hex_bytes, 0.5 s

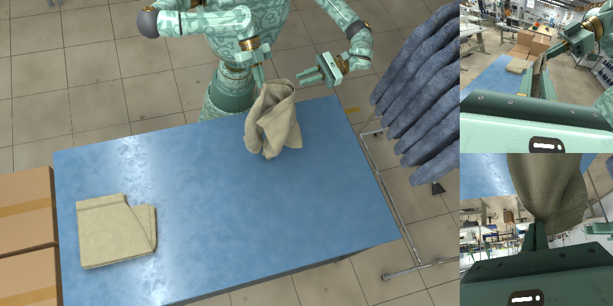R 160 975 710, 34 68 -65, 88 0 47, 3. L 295 961 725, -93 16 -32, -33 0 95, 17. Base. Camera 1497, 5 91 42, 100 -6 0

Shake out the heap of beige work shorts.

78A7DD7D58117F580CF8B7D28037908008008008B2800800800
